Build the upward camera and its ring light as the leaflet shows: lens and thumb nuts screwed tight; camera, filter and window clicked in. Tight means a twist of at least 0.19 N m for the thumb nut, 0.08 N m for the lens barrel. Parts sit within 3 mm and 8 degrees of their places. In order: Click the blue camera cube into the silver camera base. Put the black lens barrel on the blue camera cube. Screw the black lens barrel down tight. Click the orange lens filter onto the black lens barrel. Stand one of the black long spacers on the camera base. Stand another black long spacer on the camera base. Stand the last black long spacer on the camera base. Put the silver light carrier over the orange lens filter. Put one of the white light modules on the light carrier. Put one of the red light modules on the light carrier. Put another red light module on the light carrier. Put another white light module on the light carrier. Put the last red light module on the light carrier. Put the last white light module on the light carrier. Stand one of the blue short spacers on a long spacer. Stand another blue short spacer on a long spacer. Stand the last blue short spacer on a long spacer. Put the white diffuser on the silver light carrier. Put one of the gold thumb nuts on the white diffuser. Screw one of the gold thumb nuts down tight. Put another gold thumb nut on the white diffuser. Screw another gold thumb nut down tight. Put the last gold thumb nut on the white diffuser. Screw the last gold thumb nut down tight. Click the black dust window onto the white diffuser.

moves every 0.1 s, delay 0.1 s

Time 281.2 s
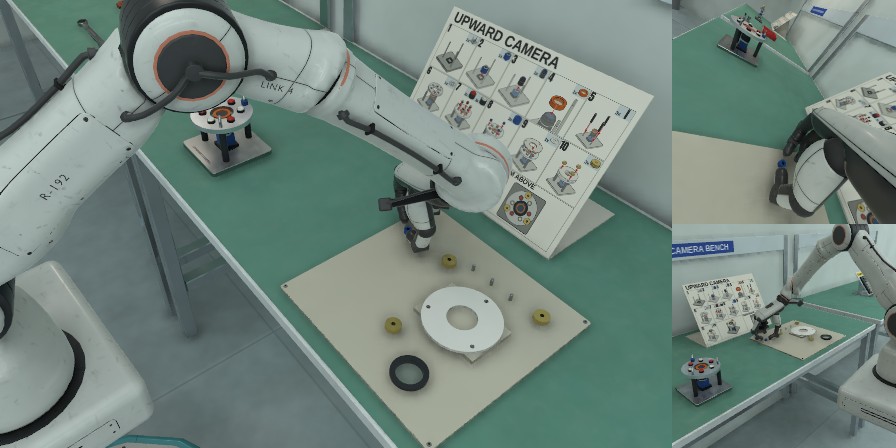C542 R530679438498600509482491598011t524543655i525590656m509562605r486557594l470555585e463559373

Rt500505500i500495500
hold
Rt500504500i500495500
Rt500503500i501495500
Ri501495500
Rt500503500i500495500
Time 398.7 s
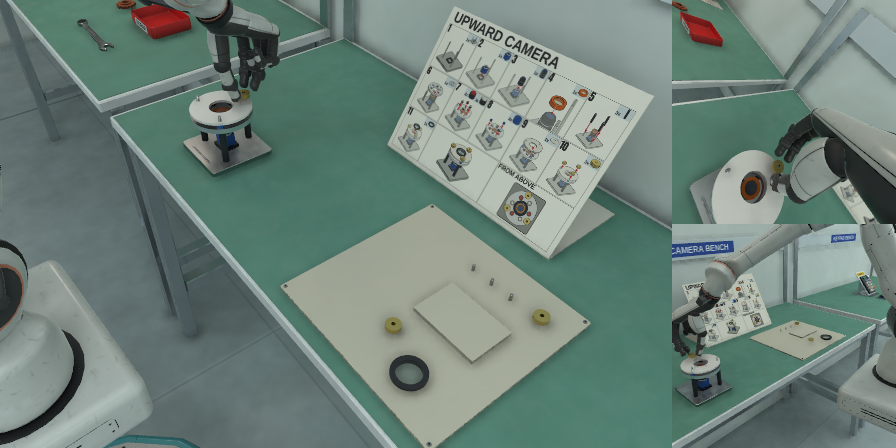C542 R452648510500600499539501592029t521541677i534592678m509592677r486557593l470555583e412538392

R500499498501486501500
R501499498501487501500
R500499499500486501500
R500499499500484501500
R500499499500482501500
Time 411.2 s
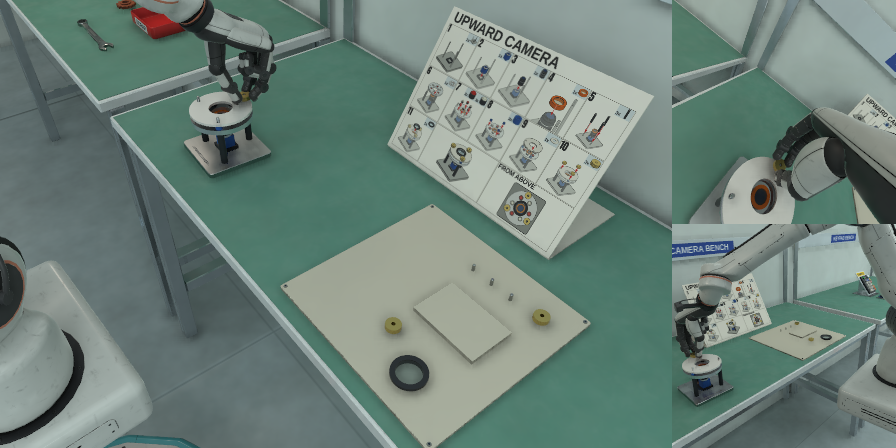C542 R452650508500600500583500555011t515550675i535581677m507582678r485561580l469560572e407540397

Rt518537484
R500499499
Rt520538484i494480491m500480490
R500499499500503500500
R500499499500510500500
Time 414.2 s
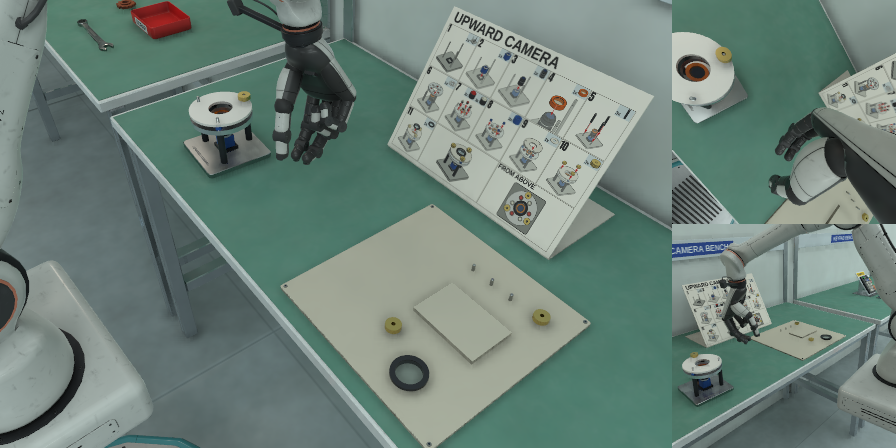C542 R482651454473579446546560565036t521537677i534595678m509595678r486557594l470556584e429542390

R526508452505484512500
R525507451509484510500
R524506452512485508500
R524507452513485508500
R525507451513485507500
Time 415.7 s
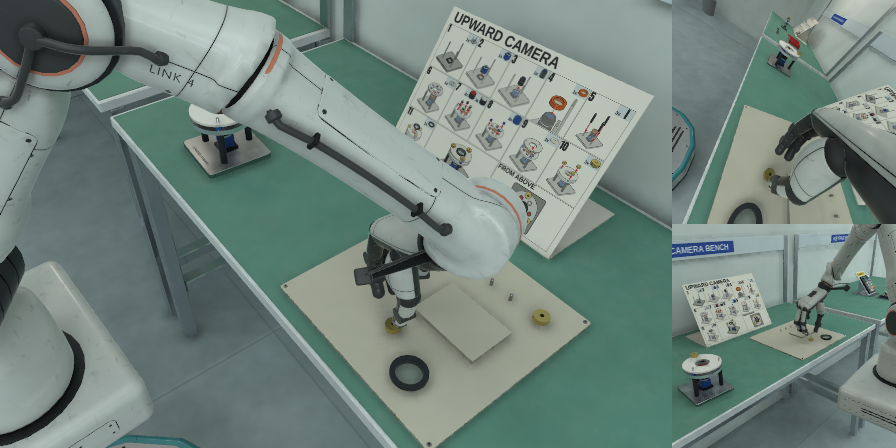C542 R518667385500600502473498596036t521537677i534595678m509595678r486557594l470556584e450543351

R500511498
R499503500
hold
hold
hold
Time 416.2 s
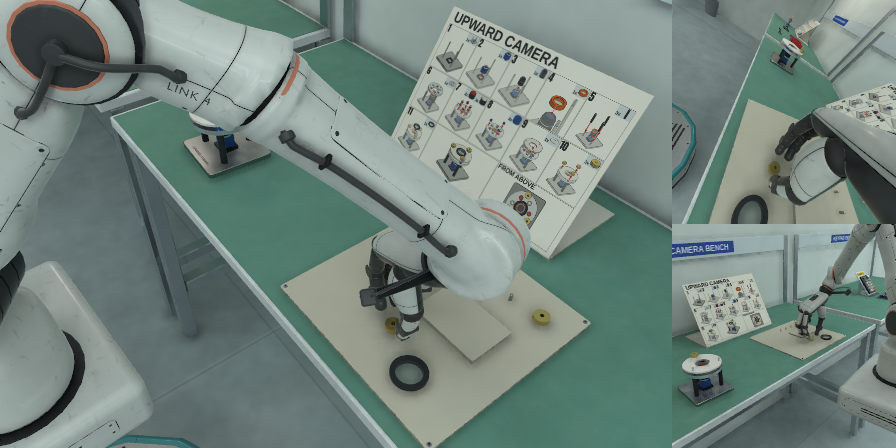C542 R519670385500600500473499596036t521537677i534595678m509595678r486557594l470556584e451544352

hold
hold
R499499501
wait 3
R498506499
R497511499
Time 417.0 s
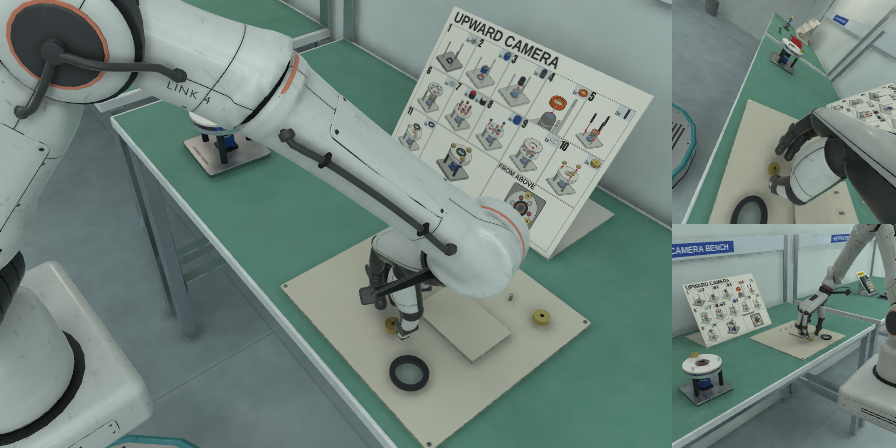C542 R519670385500600500473500596036t521537677i534595678m509595678r486557594l470556584e452544352

R498511499
R499507500500501499500
R499503500
R499500500
hold
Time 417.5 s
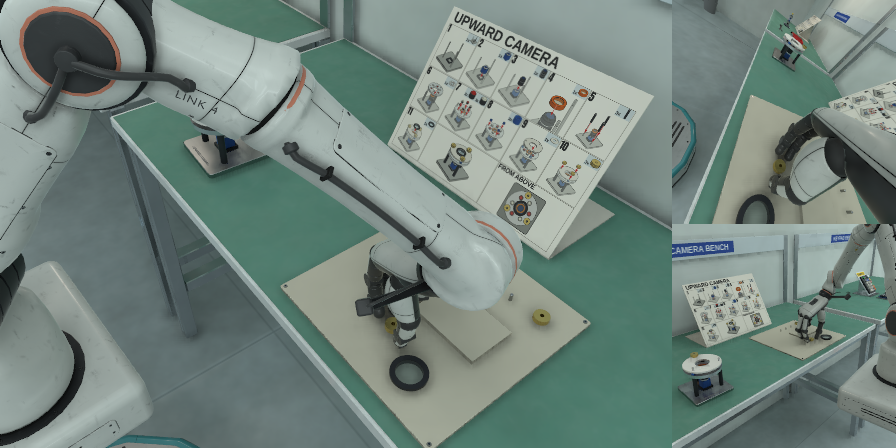C542 R518674385500600500473500596036t522537677i534595678m509595678r486557594l470556584e453545352

Rt500501499
Rt500504500i500496500m500497500
Rt500506500i500494500m500495500
Ri500494500m500495500
Rt500505500i500494500m500495500
Rt500505500i500494500m500495500
Rt500506500i500494500m500495500
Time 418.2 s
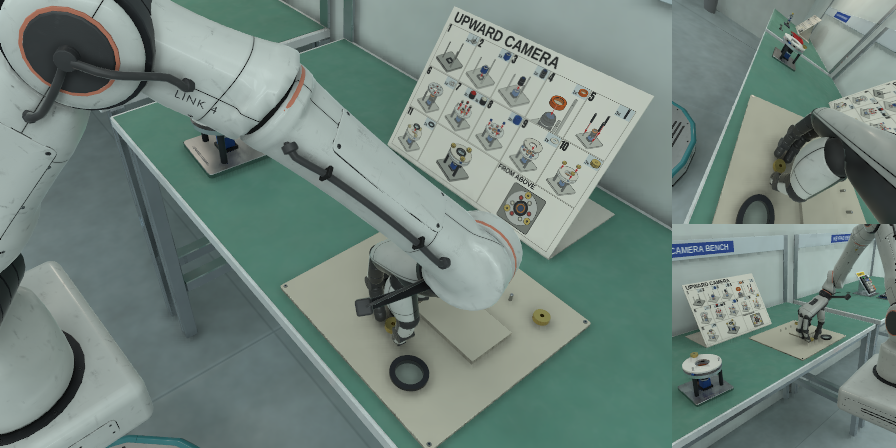C542 R518674385501600500473500596023t522543677i534587678m509588678r486557594l470556584e453545352

Rt500506500i500493500m500495500
Rt500502499i499499499m500495500
Rt500506498i499497498m500499499
Rt500509497i499496498m500498498r500500496l500501497
Rl501501496
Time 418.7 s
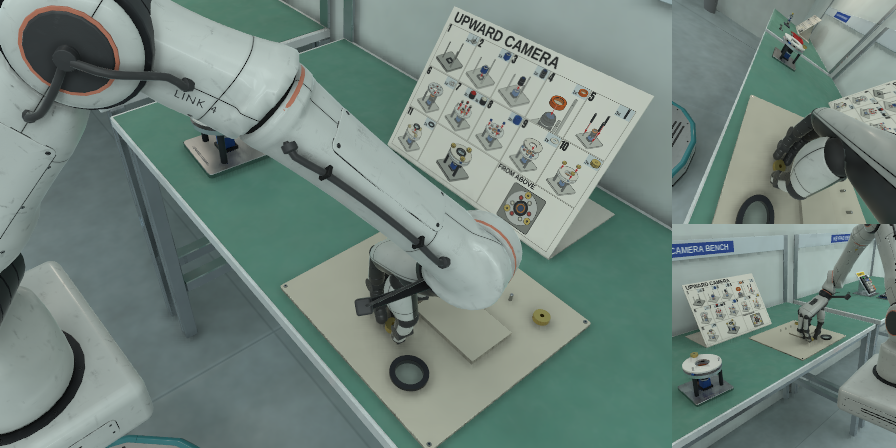C542 R518674385501600500473500596017t522545677i534583678m509585678r486557593l470556584e453545352

Rr500500496
Rr500500496l501501497
Rr500500496l500501497
Rr500501496l500501497
R499499500t501507498r500501496l500501497
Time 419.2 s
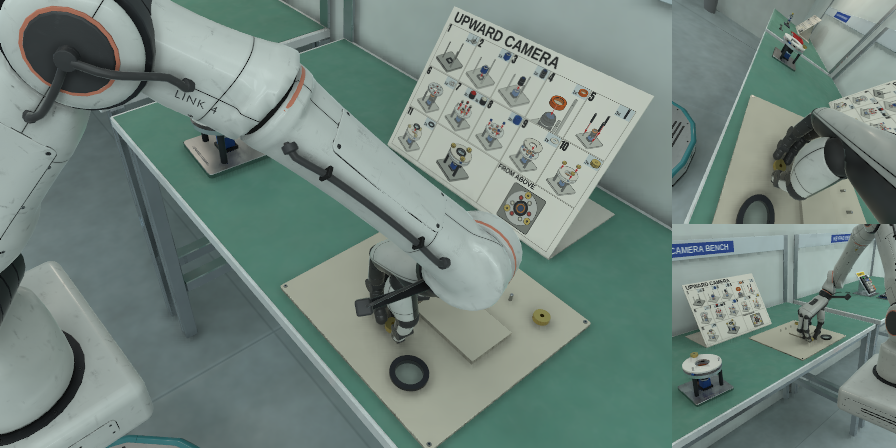C542 R518674385501600500473500596016t521546677i534583678m509585678r486557586l470558578e453545352

R499495500
R498489501r500501497l500500498
R495482505500498500500
R490479512500496500500r499502498
R484482523500493500500
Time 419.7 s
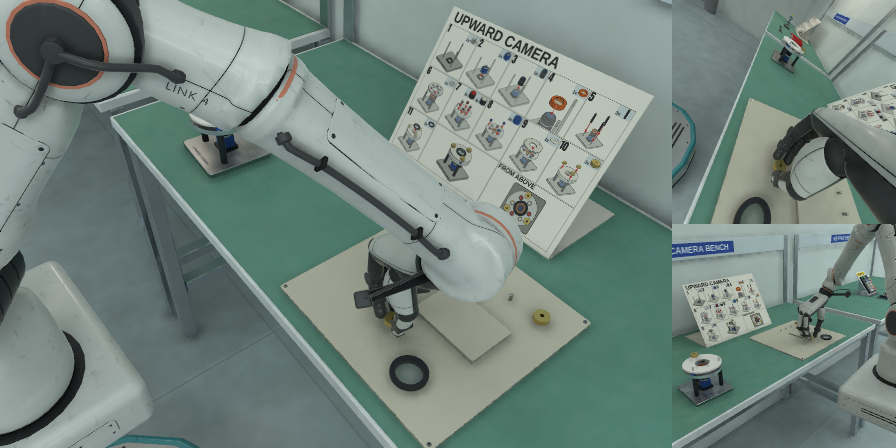C542 R517669386501600500471500596016t521546677i534583678m509585678r486559582l469558574e449542353

R477487531499490501500
R472489537499487500500
R470489540500486500500
R469489542501486501500
R469488543501487501500
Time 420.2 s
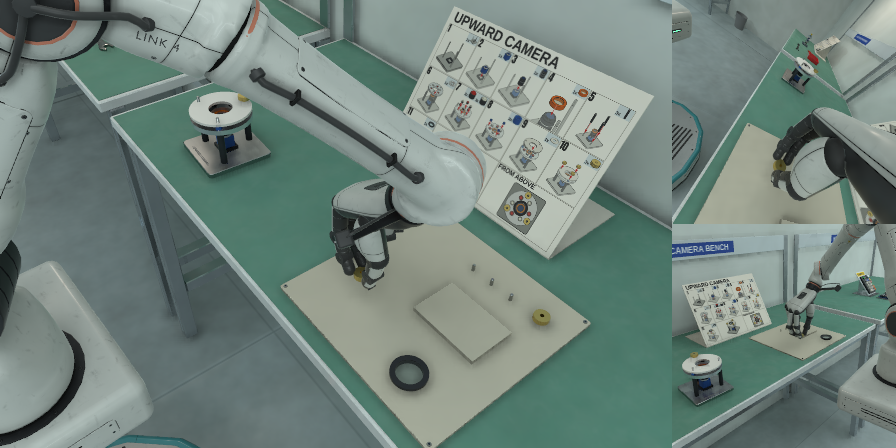C542 R503662405501600499451501587016t521546677i534583678m509585678r485560581l469558574e442539361

R468488543501487501500
R468488542501486501500
R470489542501486501500
R469488543501487501500
R469489542500487501500
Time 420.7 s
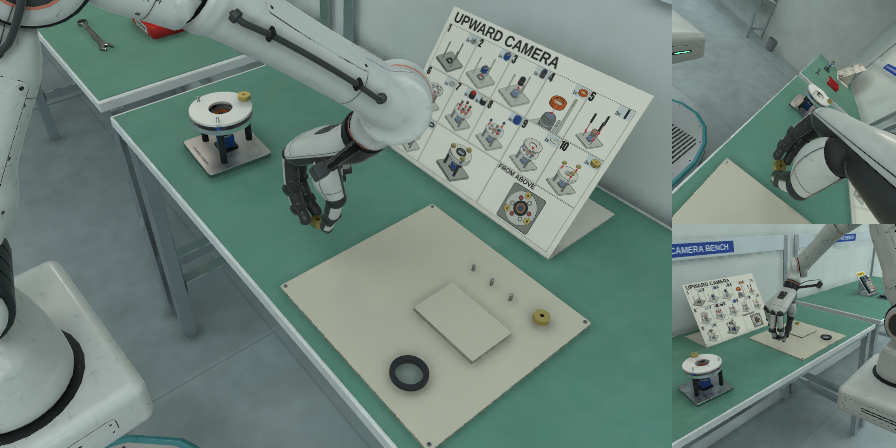C542 R487656429501600499430501571016t521546677i534583678m509585678r485560581l469558574e436537371

R468488542501486501500t502507499m499496499
R469489541501486501500
R469488542501487501500
R470489541501487501500
R469489542501486501500
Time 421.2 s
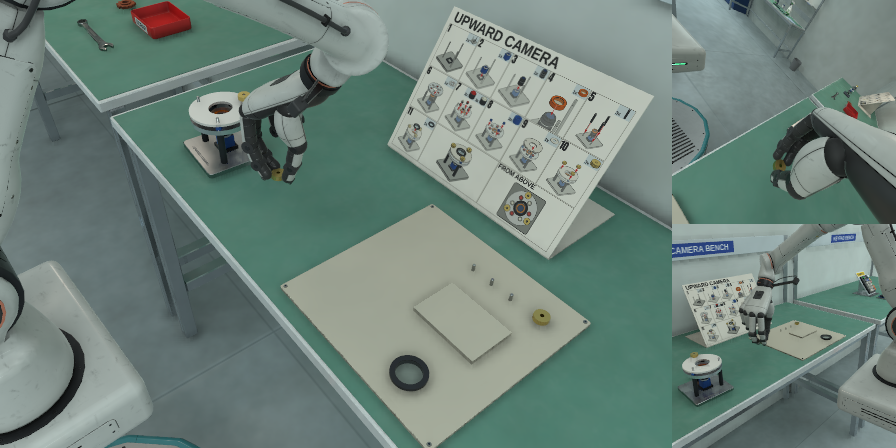C542 R470650452501600499414501551016t522546677i534583678m508584678r485560581l469558574e432539382

R468489542501486500500
R468489541501487500500
R469488541501487501500
R469488542501487501500
R469490541501487501500
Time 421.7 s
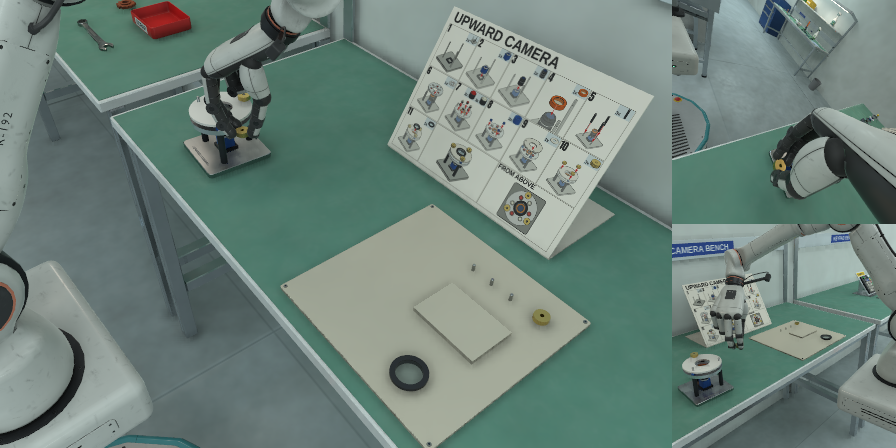C542 R453644476501600499403501526016t522546677i534583678m508584678r485560581l469558574e429546397

R469489540501486501500
R469489540501486500500
R471490539501487500500
R473491536501488500500
R477494530501490500500
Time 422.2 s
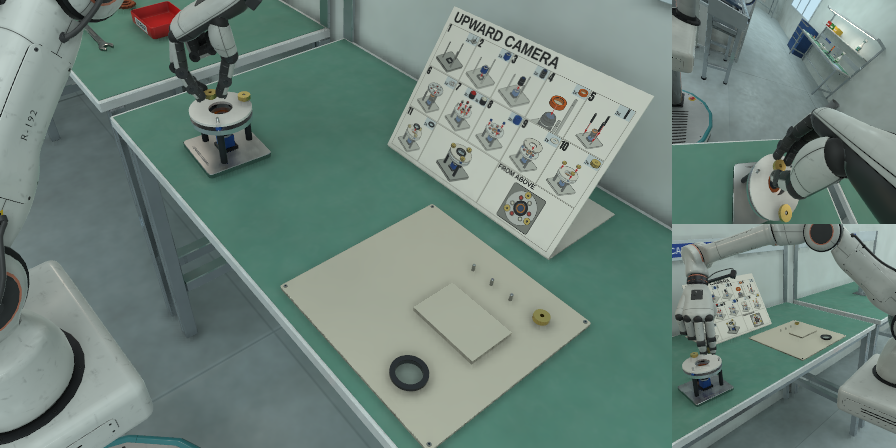C542 R436639499501600499400501500016t522546677i534583678m508584678r485560581l469558574e426561415

R483503521501493501500
R490513512501496501500
R497518505
R499516500501500500500
R500509498t500508498
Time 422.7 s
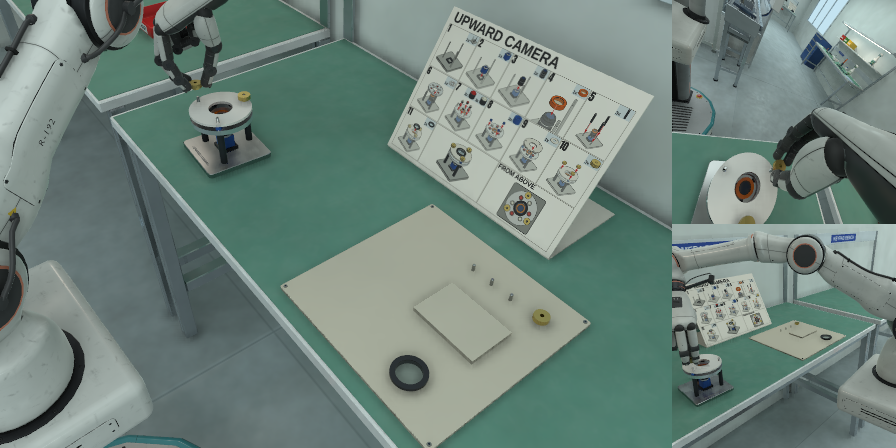C542 R429644508500600499401500490016t522546677i534583678m508584678r485560581l469558574e425570422

hold
hold
hold
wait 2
R501499498
R501499497
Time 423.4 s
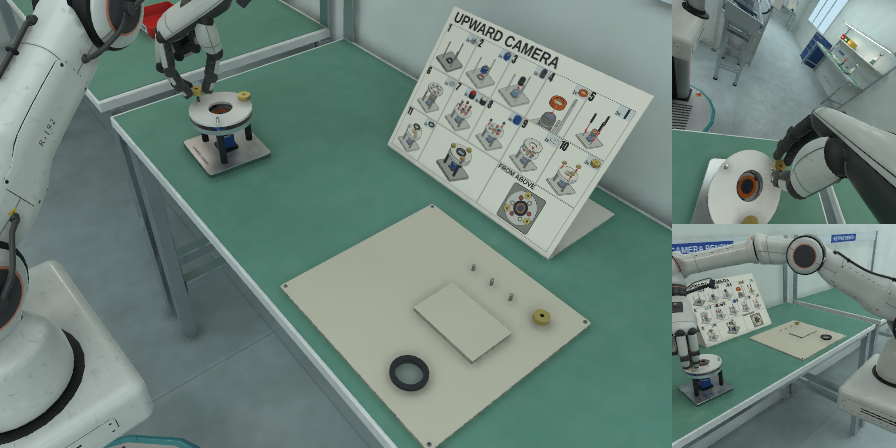C542 R429645508500600500401500490016t522546677i534583678m508585678r485560581l469558574e425570421

hold
hold
hold
R500500499
R499502499
R499503498
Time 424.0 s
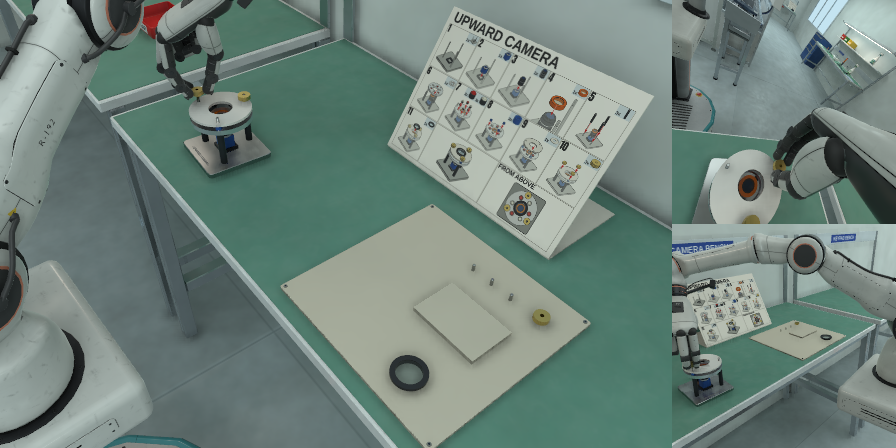C542 R430646508500600500401500490016t522546677i534583678m508585678r485560581l469558574e425570421

R500502498
hold
R500499499
hold
hold
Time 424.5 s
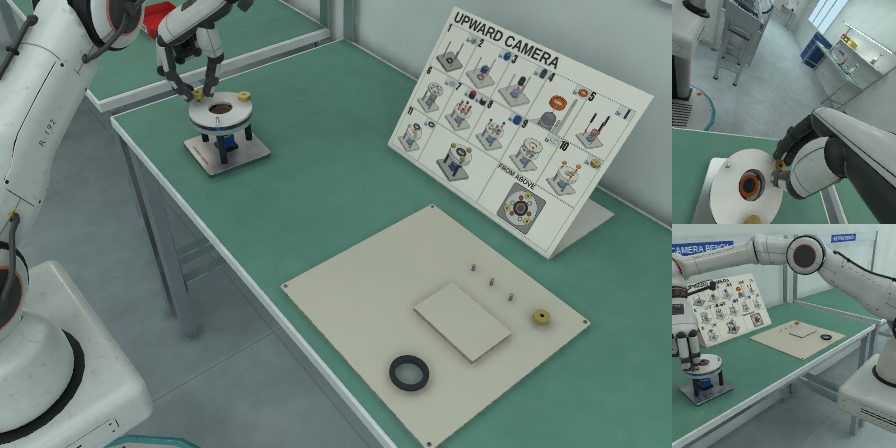C542 R430647508500600500401500490016t522546677i534583678m508585678r485560581l469558574e425570421

R500501498
R500503498500503500500
R500502499500516500500
R500498499501530500500
R500498498501538500500
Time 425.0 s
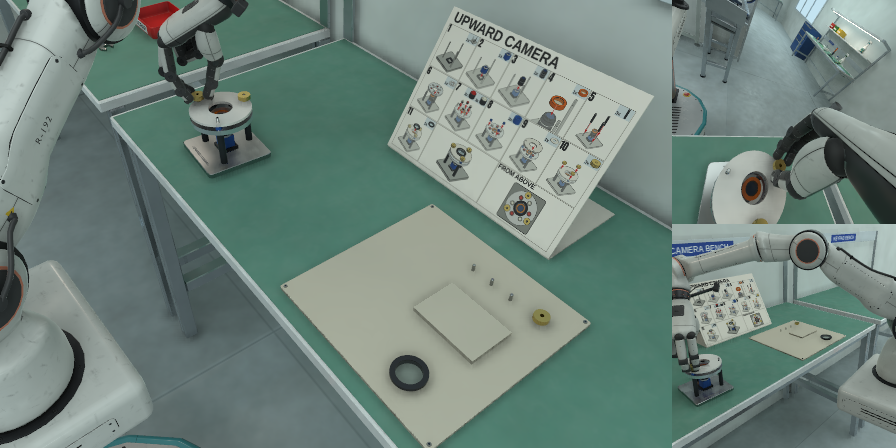C542 R430648508500600499401501514016t522546677i534583678m508584678r485560581l469558574e425562416

R500498498502542500500
R500498498502544500500
R499498498502544499500
R499498499502542499500
R499497499502539499500
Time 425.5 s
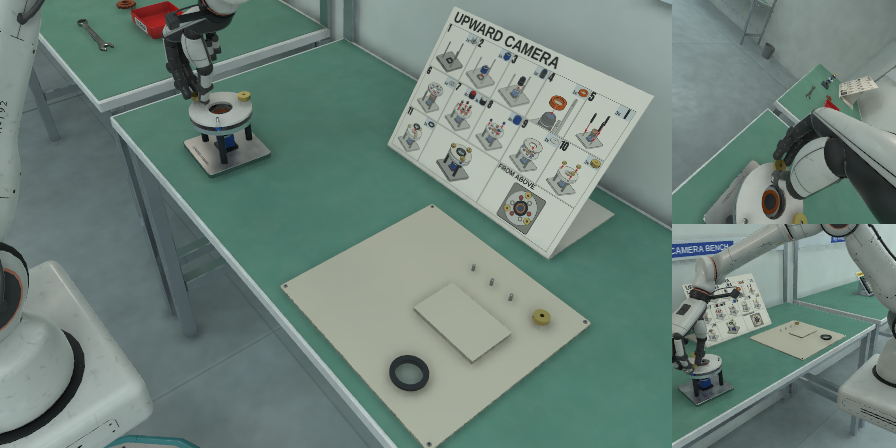C542 R429649507499600498442501582016t521546677i534583678m508584678r485560581l469558574e417543398

R498497499502535499500
R498497499502531498500
R498498499502526498500
R499498499501522498500
R499498499501518499500
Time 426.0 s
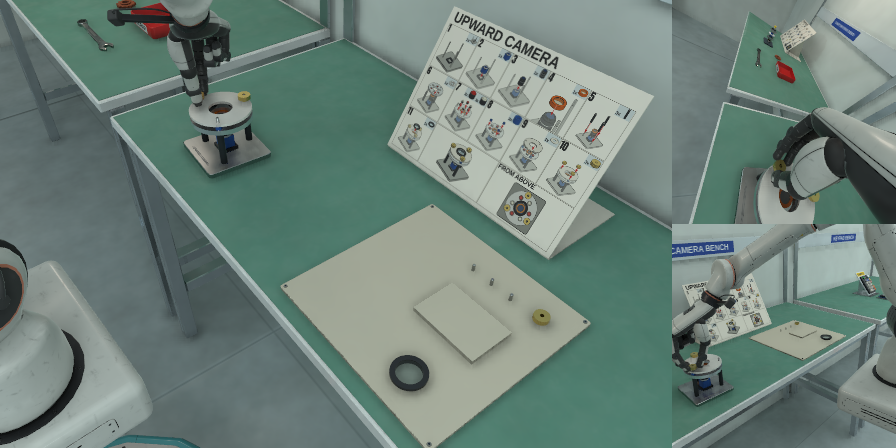C542 R429649507499600499495501600016t520546677i534583678m508584678r485560581l469558574e410536389

R499498499501516499500
R499498499500515499500
R499498499500513499500
R499498499500513499500
R499498499500513499500
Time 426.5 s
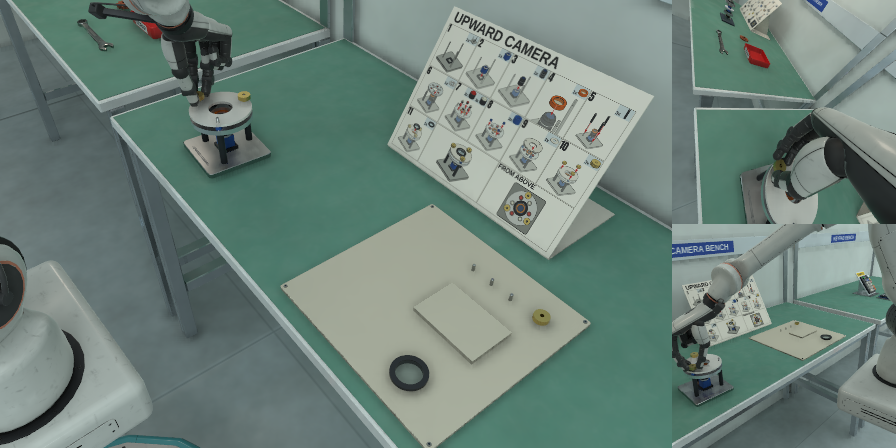C542 R429649507499600500523501597016t520546677i534583678m508585678r485560581l469558574e406534387

R499497499500513499500
R500497500500514499500
R500497500500516499500t504507498m500496498
R500497500500519499500
R499497500500524499500
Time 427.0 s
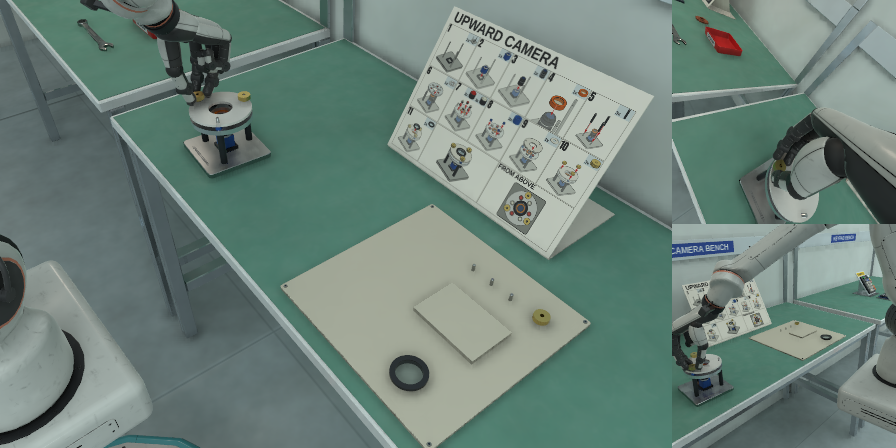C542 R429649507499600500551501586016t521546677i534583678m508585678r485560581l469558574e403535388

R499496500500529498500
R498497499500535498500
R497497499500541499500
R497498500499544499500
R497499500499546499500t500505499i498495499
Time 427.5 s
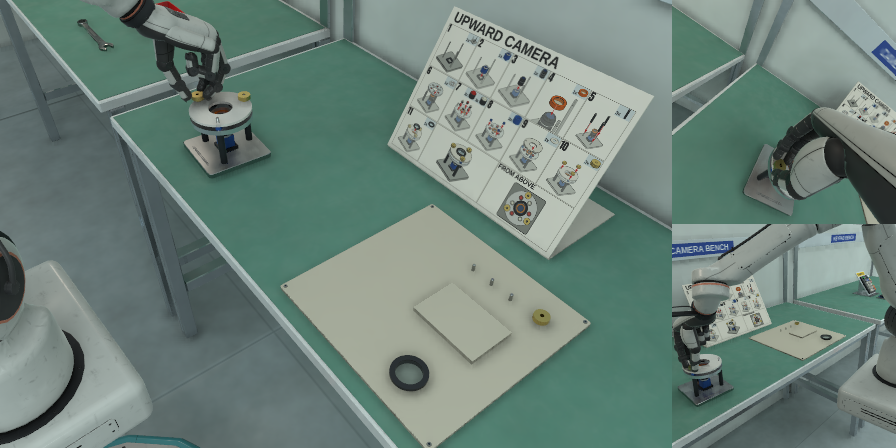C542 R429648508499600501594501533015t523548676i535583678m508587679r485560581l469558574e398540398

R498500500499546499500
R498500500498545499500
R498500499498542500500
R498501499499541500500
R499501499499538500500
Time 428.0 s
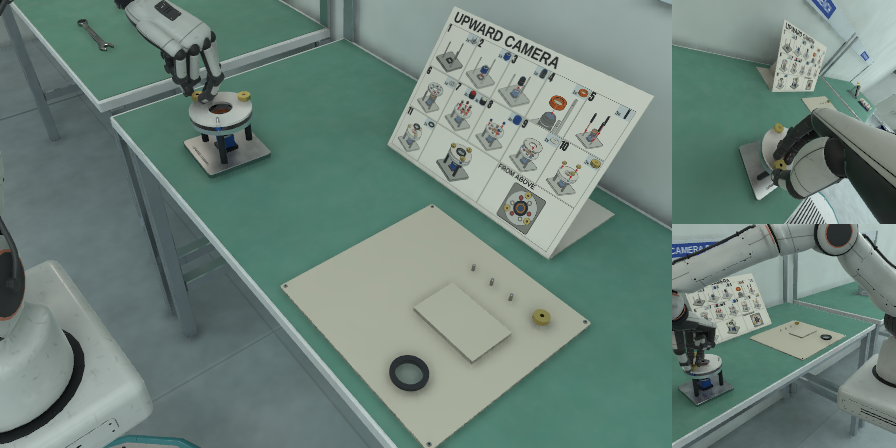C542 R429648508501600501588500452015t522549676i534584679m508587679r485560581l469558574e397559419

R499501499499535501500
R499501499499532501500
R500501498499528501500
R500501497499522501500
R500501497500513501500
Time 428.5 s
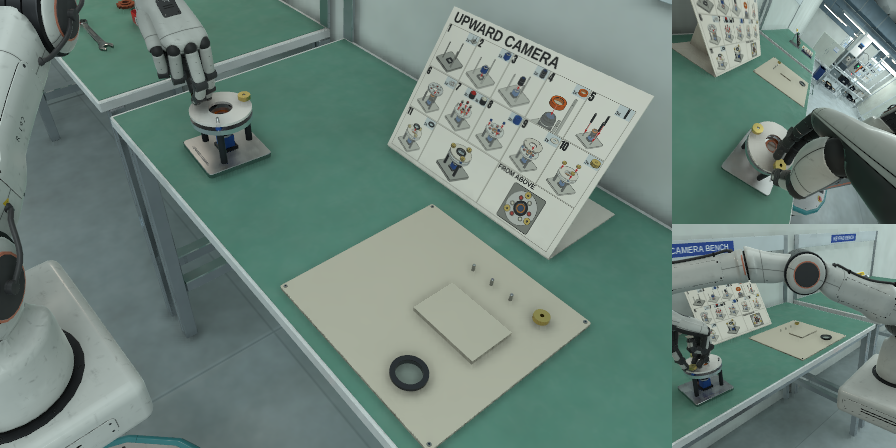C542 R430648508501600500548500412015t522548677i534583679m508586678r485560581l469558574e402581432

R499501498500504501500
hold
hold
Rt500503499i499497499m500496498
Rt500501500i500499500m500499500
R497499498499491500500t500499500i500501500m500501500
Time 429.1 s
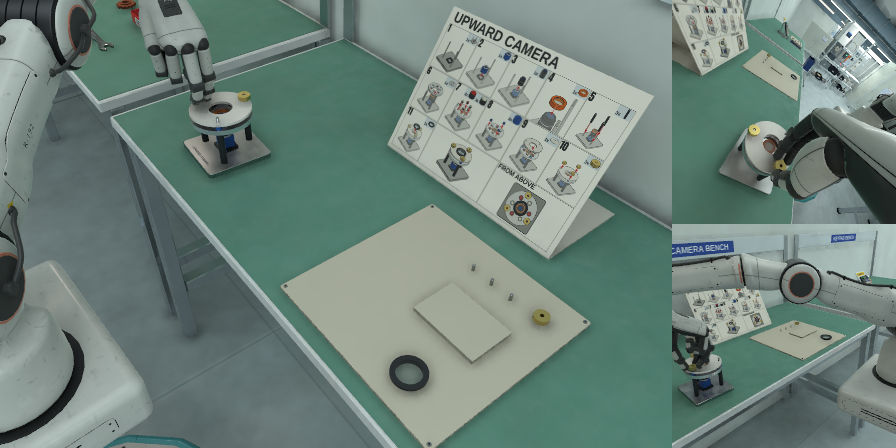C542 R430648508501600500545500411016t522547677i534583679m508587678r485560581l469558574e403583433

R496498499499481500500t500499500i500501500m500501500
R496496499500475500500t500498500i500502500m500502500
R497495498501470501500t500498500i499501500m500503500
R498495498501465501500t500495500i499505499m500506500r500499502l500499502
R498496498501461500500i499506499m500504500l500500504
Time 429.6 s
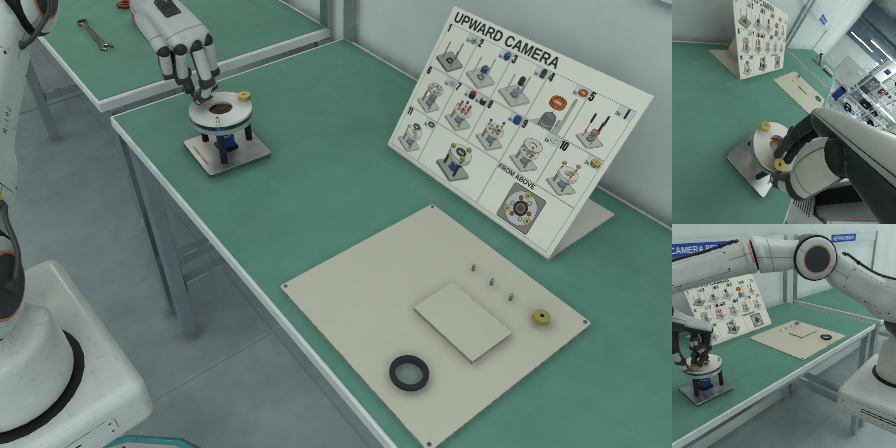C542 R429647508499600499583500444025t522544677i533589679m508591679r485559582l469558575e398563422

R498496498501460499500i500506498m500501499r501496505l500500505
R499496497501458499500i500501499r500499508l500500504
R499497497501457500500t499500500r500500507
R499497497501457500500r500501505l501500502
R501497498501456500500r500500503l501500502
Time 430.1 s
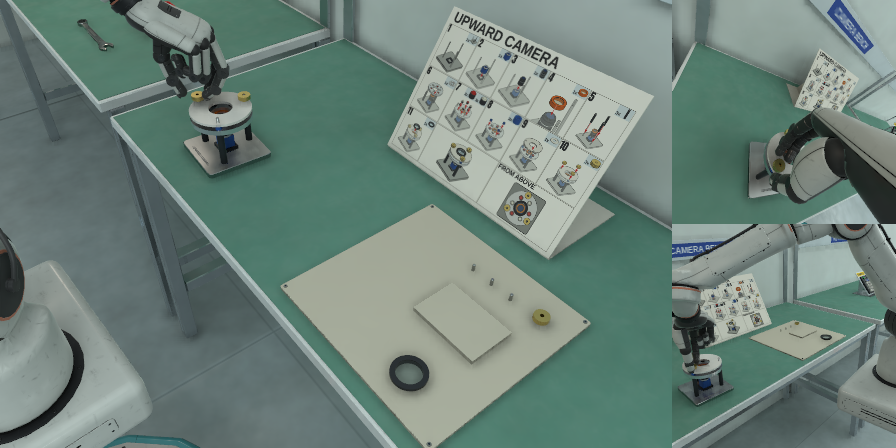C542 R429647508500600499598500520030t521541677i533592678m508592678r486557592l469558581e397543402

R501497498501456500500
R502497498501459500500r500500501l500499501
R502497498501464500500l500499501
R502498498501468501500
R501498499501474501500l501499501
